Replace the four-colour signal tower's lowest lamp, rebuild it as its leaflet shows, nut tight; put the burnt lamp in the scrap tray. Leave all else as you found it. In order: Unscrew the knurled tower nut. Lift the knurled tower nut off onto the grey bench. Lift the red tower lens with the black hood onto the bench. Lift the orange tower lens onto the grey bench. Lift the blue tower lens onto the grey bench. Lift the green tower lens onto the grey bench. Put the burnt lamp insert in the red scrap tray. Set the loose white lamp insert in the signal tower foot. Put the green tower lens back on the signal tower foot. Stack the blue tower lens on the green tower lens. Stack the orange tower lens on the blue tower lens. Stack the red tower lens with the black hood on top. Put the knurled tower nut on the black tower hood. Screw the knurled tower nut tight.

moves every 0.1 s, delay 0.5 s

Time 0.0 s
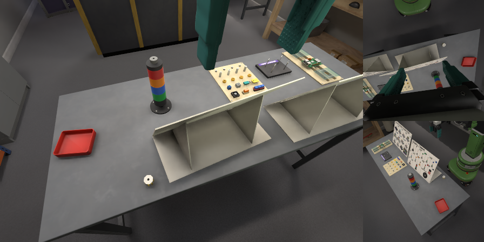C553 R518525291500600500404500472094e599486288 E483554

hold
E509501
E531502
E562504
E594505
E621507
E638508
E643509
E636508
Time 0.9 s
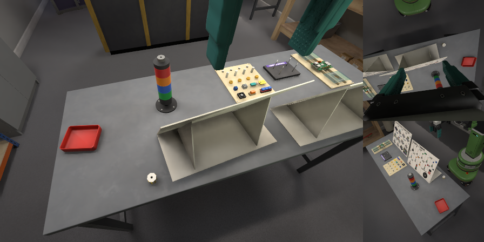C553 R521525290500600500403500477094e601486283 E490554

E618507
E589505
E554503
hold
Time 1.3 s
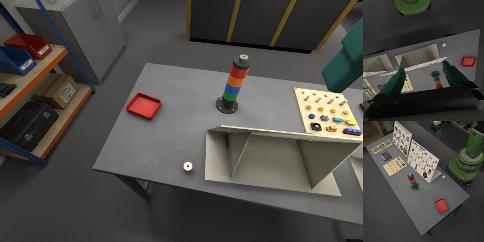C556 R548526277500600500403500523094e617488235 E518556

hold
hold
hold
hold
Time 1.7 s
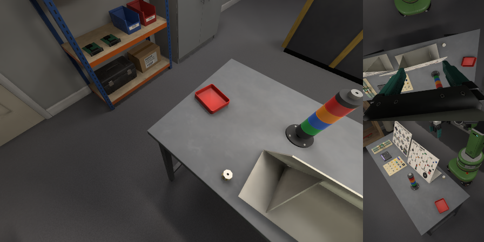C558 R565526245500600500428500570094e602487174 E548558

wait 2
B501503500
B502509500
B504516499
B507522499
B508529499
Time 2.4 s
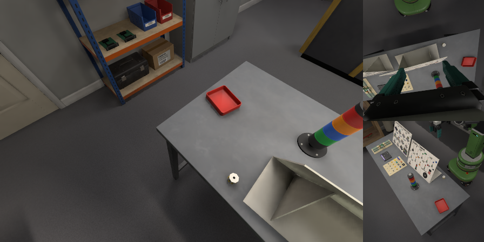C558 R565525239500600500436500576094e595487164 E550558

B509535498
B511541498
B513546499
B514551498
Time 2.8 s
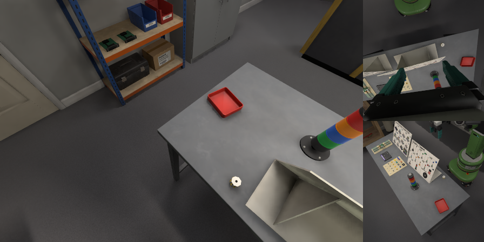C558 R562525245500600500436500577094e591487171 E550558

B515556498
B517559498
B518562497
B518564497
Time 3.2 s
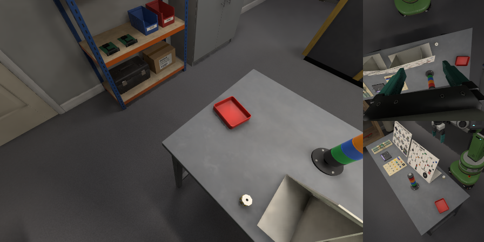C558 R563525239500600500436500577094e592486164 E550558

B518566498
B518567498
B518567497
B518567497
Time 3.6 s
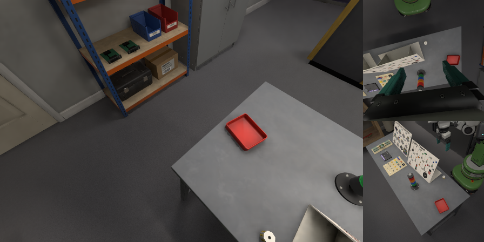C558 R564525246500600500435500576094e593486175 E550558

B518565498
B518563498
B517560497
B516557498
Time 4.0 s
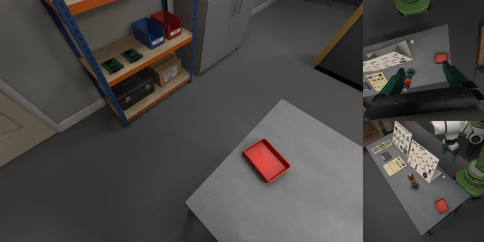C558 R560524249500600500436500577094e588485177 E550558

B515553498
B513548498
B512543499
B510538499
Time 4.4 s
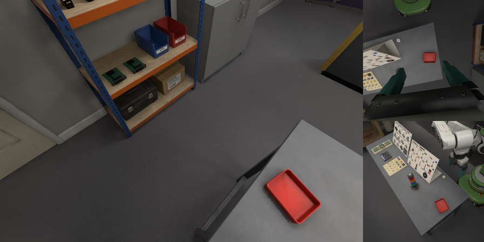C557 R559527249500600500436500577094e587488177 E550558

B509532499
B507525499
B505519499
B503512499
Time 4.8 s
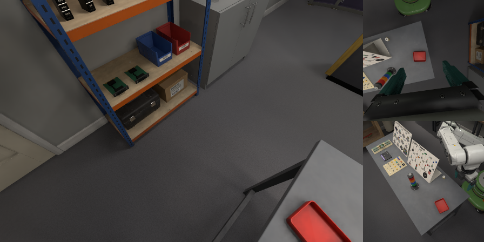C558 R563527240500600500436500577094e592488165 E550558

hold
hold
hold
hold
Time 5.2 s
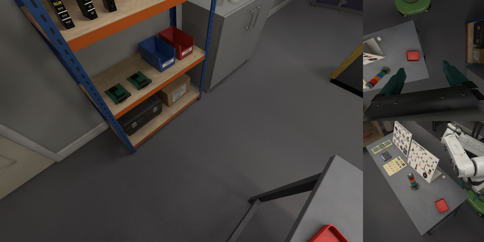C558 R563523241500600500436500577094e591484167 E550558

E495500
E478499
E451498
E420496
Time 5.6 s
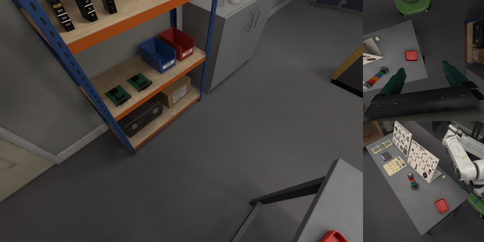C558 R564526240500600500436500577094e594487165 E550558

E391495
E368494
E352493
E345493
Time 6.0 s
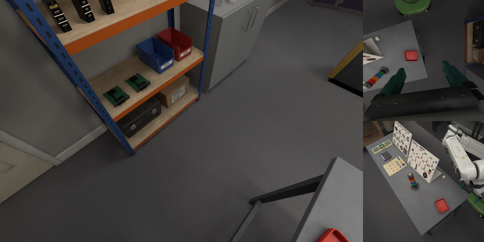C558 R564526241500600500435500576094e594487166 E547558

E347493
E358494
E377494
E403495
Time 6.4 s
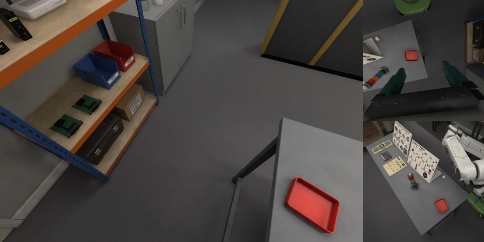C557 R556524263500600500412500547094e611485205 E524557

E435497
hold
hold
hold
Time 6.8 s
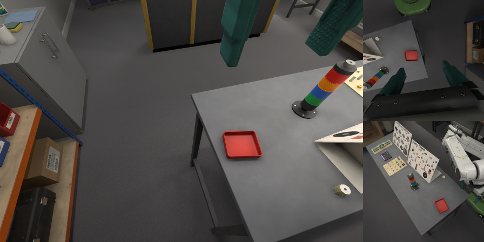C555 R526527289500600500402500481094e606489279 E485555

hold
hold
hold
hold
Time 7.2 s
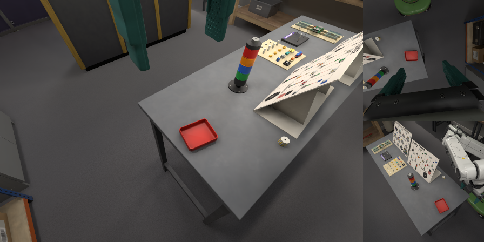C554 R500525292500600500417500444094e578486314 E465554

R504501505500503500460
R508502512500507500460
R515504524500513500460
R522506534500519500500
R529508545500526500460
R533510552500530500461e538507488
